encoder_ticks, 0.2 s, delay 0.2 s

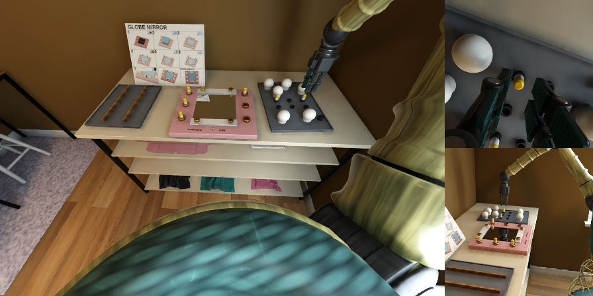R joints 152 29 -25 94 -14 -49 78, 656 -662 94, 1 0 -100, -97 25 -1, 28. Torso joints 460. Base. Head -19 52. Camera 121 -25 521, 58 -20 -79, -33 -95 0
3781,2374,1769,3114,1887,1488,2941,28,460,0,0,2048,1831,2643

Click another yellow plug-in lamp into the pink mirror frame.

3758,2380,1773,3119,1890,1514,2940,28,460,0,0,2048,1832,2643
